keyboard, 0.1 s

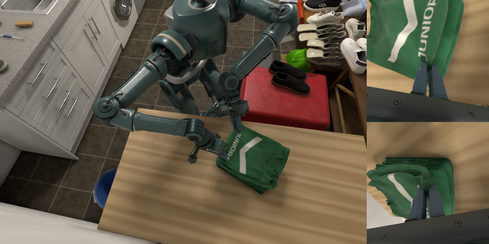R 90 814 296, 49 87 -12, -75 48 46, 7. L 164 813 419, 21 83 -51, -76 47 45, 6. Base. Camera 1738, -7 87 48, 100 8 0

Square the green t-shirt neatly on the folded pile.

R> f2 x1 L> f3 x1
